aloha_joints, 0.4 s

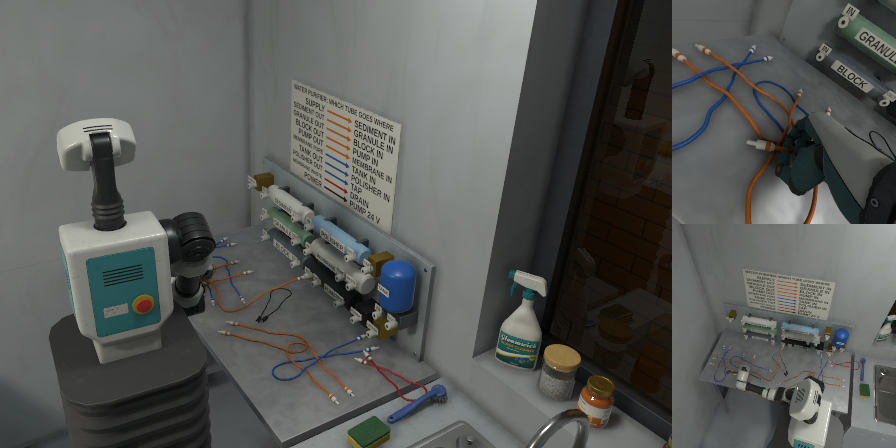R joints 26 4 65 -32 -71 83, 563 -355 821, 19 4 -98, 25 -97 1, 0, tips 18 41 106, 19 57 107, 7 44 72, -10 40 63, -21 39 57. Torso joints 397. Base. Camera -1266 177 1970, 77 -46 -44, -49 -87 5
[0.458, 0.065, 1.126, -0.552, -1.245, 1.453, 0.00, 0.018, 0.041, 0.106, 0.019, 0.057, 0.107, 0.007, 0.044, 0.072, -0.010, 0.040, 0.063, -0.021, 0.039, 0.057, 0.397, 0.000, 0.000, 0.000]

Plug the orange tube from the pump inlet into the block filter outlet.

[0.459, 0.066, 1.164, -0.535, -1.282, 1.427, 0.00, 0.019, 0.051, 0.100, 0.021, 0.047, 0.102, 0.007, 0.044, 0.067, -0.010, 0.040, 0.059, -0.020, 0.039, 0.054, 0.397, 0.000, 0.000, 0.001]
